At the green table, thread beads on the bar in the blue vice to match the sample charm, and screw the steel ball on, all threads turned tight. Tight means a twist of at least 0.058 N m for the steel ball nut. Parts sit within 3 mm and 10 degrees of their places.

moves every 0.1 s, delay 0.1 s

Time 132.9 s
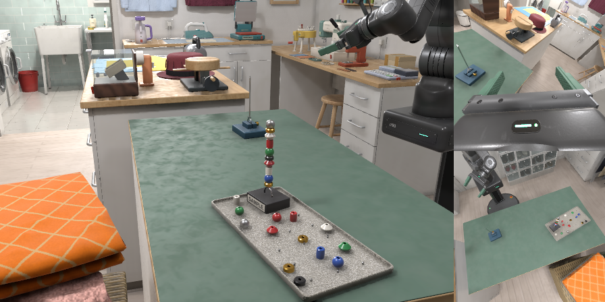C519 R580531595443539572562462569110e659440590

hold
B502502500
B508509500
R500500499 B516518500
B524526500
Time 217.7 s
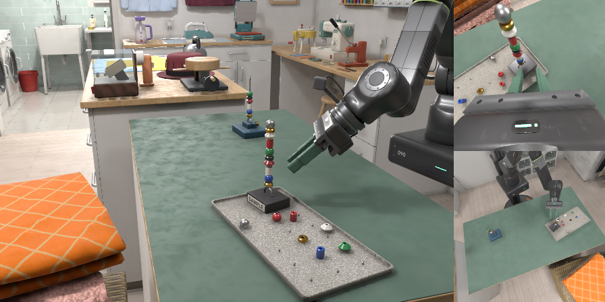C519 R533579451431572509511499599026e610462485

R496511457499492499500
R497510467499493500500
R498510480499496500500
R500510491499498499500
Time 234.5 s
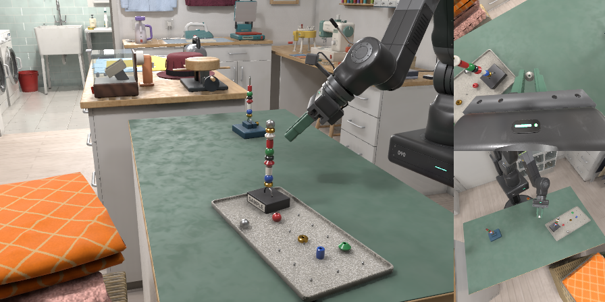C519 R534570483435574518526500596019e614452501

R494486553501511501500
R494486553501511500500
R494486553500511500500
R493486553500511500500
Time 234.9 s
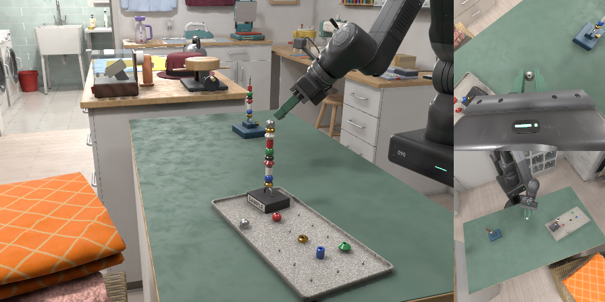C519 R531564506439574528542500591019e615448511

R494486553501511500500
R494486552501511500500
R494486552501512501500
R494486552500512501500
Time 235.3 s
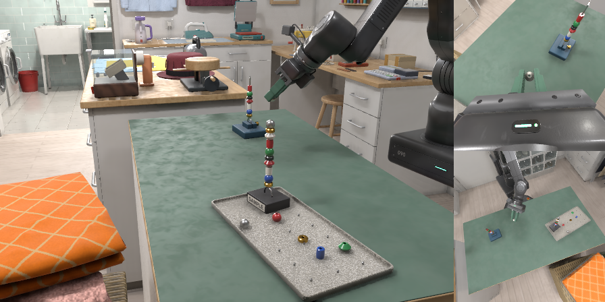C519 R528558530444574538556500583019e617446520

R494486552500511500500
R494485552501511500500
R493485552501511500500
R493486550501510500500
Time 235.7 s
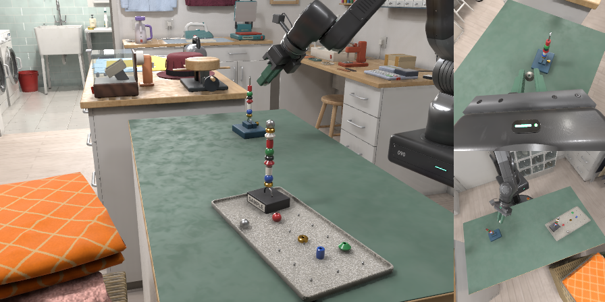C519 R525552553452574547570500572019e617445528

R494488544501509500500
R495491536500508501500
R494496525500505501500
R494499516
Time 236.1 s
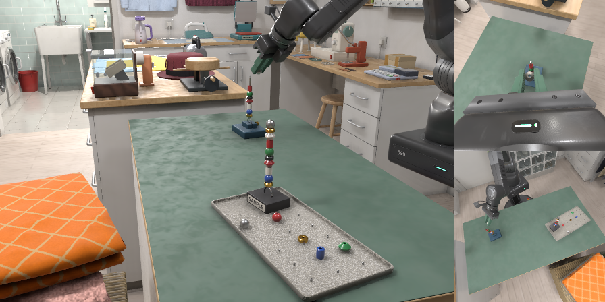C519 R522548571458574553578501562019e615446533

R495500509
R497500504
hold
hold
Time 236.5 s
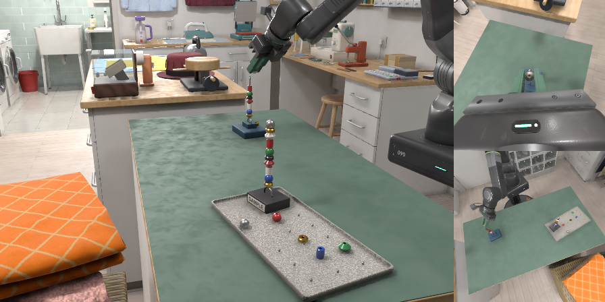C519 R519549574458574553579500562019e613447535

hold
hold
hold
R502499498
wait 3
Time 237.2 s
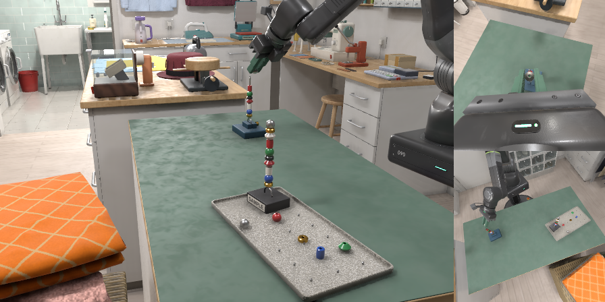C519 R520549574458573553579500562019e613447535

R498499503
R495500507
R494501510
R494502510
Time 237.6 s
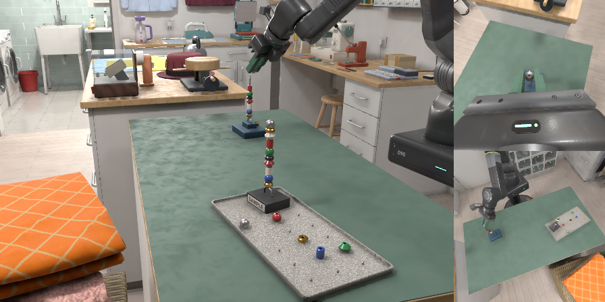C519 R519549575458573553578500562019e612447535

R497504506
R499506501
R501506499
R501507499
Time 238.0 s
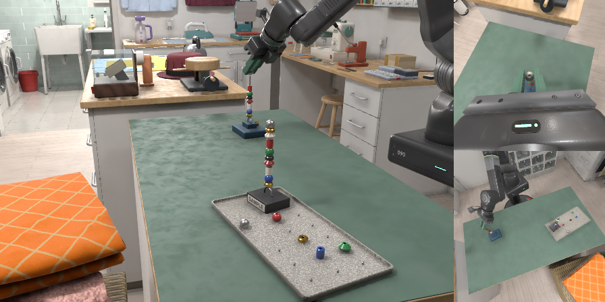C519 R516551578458573553579500562019e609449537

R501511500
R501514500
R501512500
R501508499500500500511
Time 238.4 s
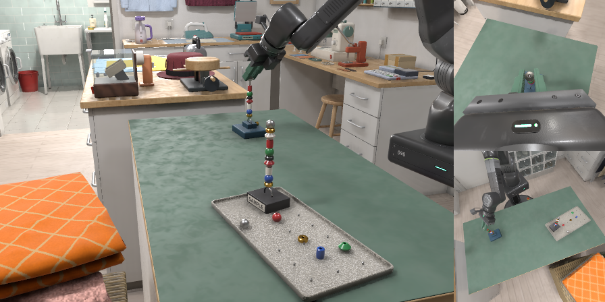C519 R516556578458573553579500562019e606450537

R501504499
R501501500
hold
hold
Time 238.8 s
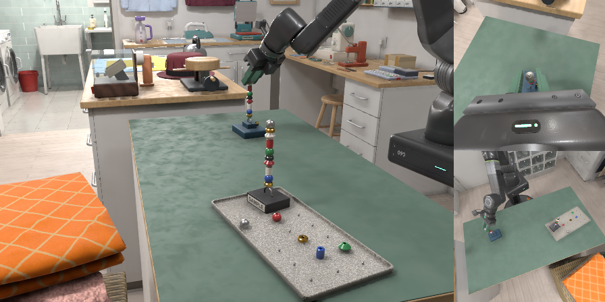C519 R516558578458574553579500562030e604451538

hold
R505497495
R509495488
R515492479
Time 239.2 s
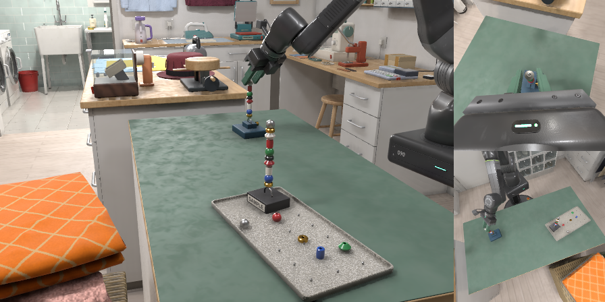C519 R517558577458574553579500562030e605451537

R519491469500499500500
R519495458500498500500
R516500450500496499500
R513504447499495499500
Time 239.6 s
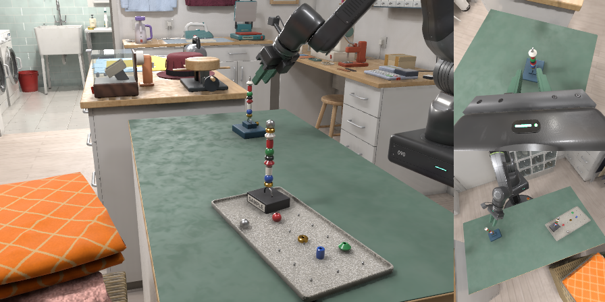C519 R525555562457573552577500564030e612447532

R511505446499495499500
R510506446499495499500
R509507445499495499500
R508507445499495499500
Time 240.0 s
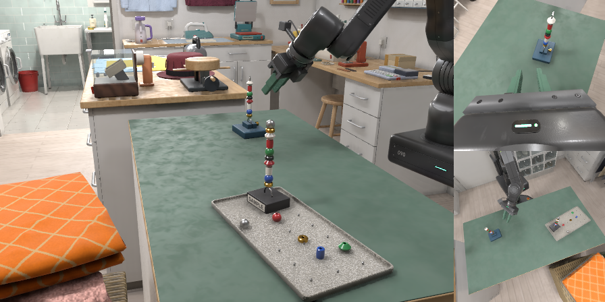C519 R530558538454574548572500569030e616446523

R507507445499495499500
R507508445499495499500
R506509446499495499500
R505509446499495499500
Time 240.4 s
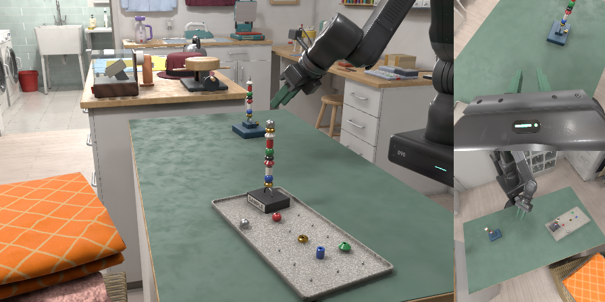C519 R533561513451575544567499575030e616448512

R505509446499495499500
R504510446499495500500
R503510446499495500500
R502511446499495499500
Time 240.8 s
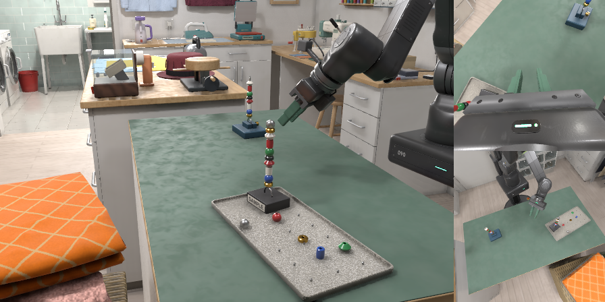C519 R535566489449576540561499579030e615452500

R502511446499495499500
R501511446499495499500
R500512447499495499500
R499513447499495500500
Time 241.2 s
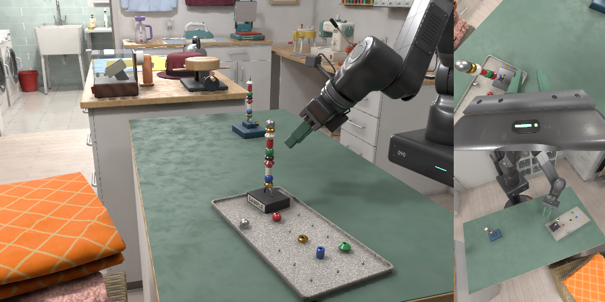C519 R535570468447577536556499583030e614459486

R499513447499495500500
R498513447499495499500
R497513448499495499500
R496514448499495500500
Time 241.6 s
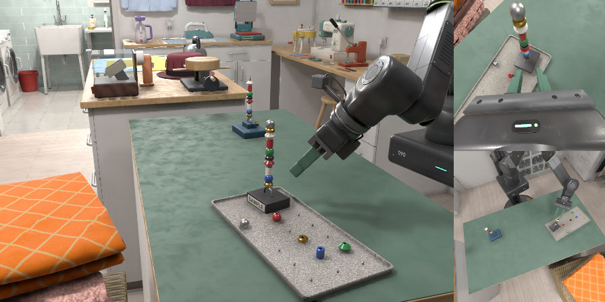C519 R535577441445578531549499587030e613468473

R495514449499496500500
R496513455499496499500
R497512463499496500500
R498511477
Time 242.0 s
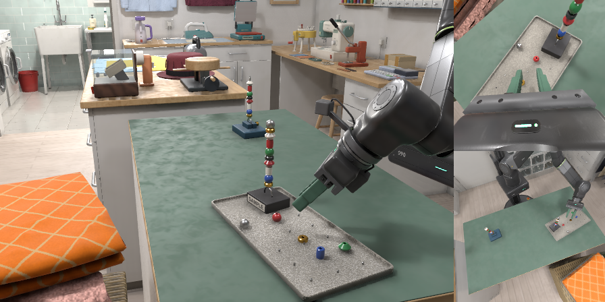C519 R533584420444578527543499590030e612481460

R499511489499499500500
R499507497
R500504501
hold
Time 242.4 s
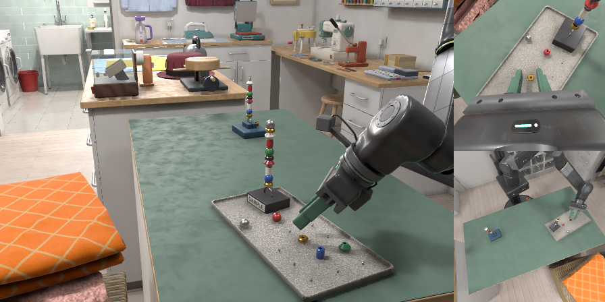C519 R532588414444579526542500591030e611487456

hold
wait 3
R500499502
R500499503
hold
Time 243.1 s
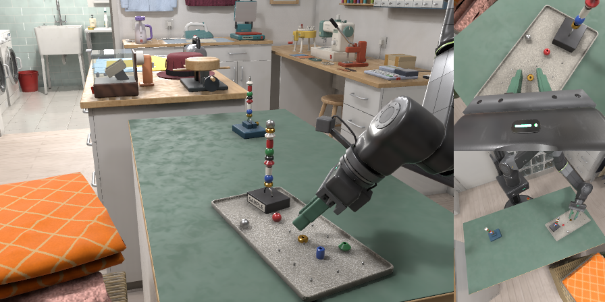C519 R532588415444579526542500591030e611487456

hold
hold
R500503500
R500508500
R500513501
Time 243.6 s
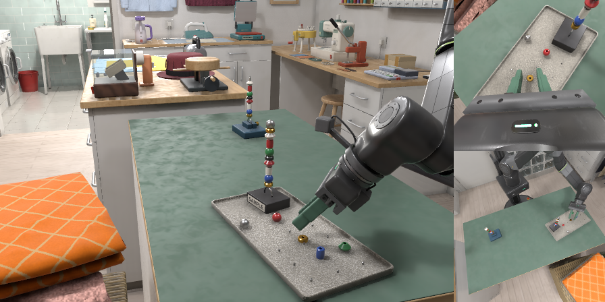C519 R532589415444579526542500591030e611487456

R500514501
R500512501
R500509501
hold
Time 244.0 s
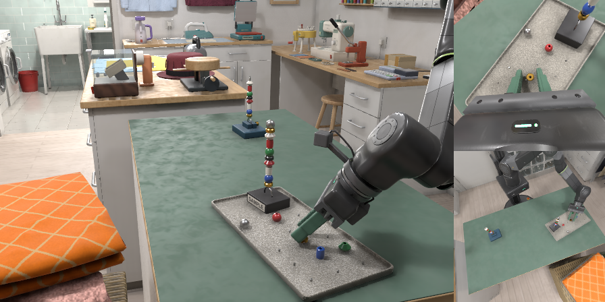C519 R532595415444579526542500591030e610491454

R501500501
R501499501500500500470
hold
hold
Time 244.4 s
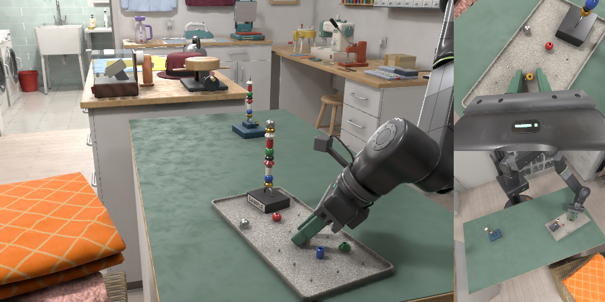C519 R532596415444579526542500591030e610491454

hold
hold
hold
R500498501
R500493501
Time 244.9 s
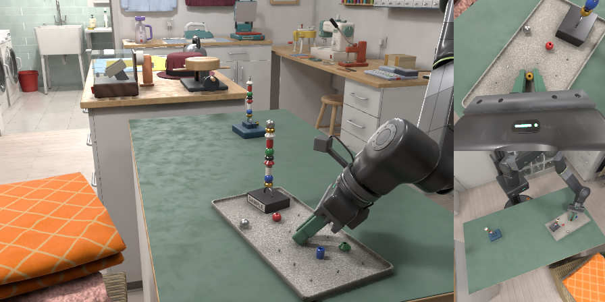C519 R532596415444579526542500591016e610491454

R501486502
R501477505
R501471510
R502472525500502500500
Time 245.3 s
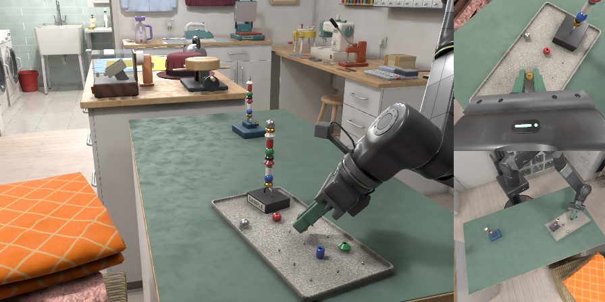C519 R532589416444579526542500591016e611488456

R504477541500504500500
R505480549500504500500
R504482551500504500500
R504483552500505500500
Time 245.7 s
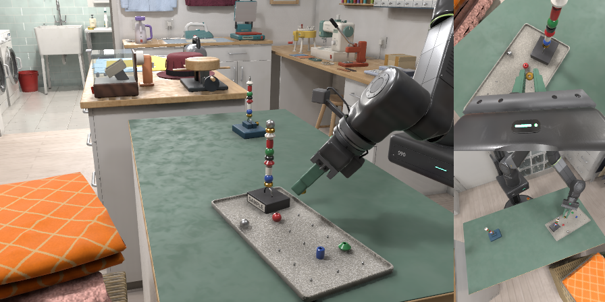C519 R533579433445579528546500589016e612475466

R504483552500505500500
R503483552501505500500
R502484552501505500500
R501485553500505500500
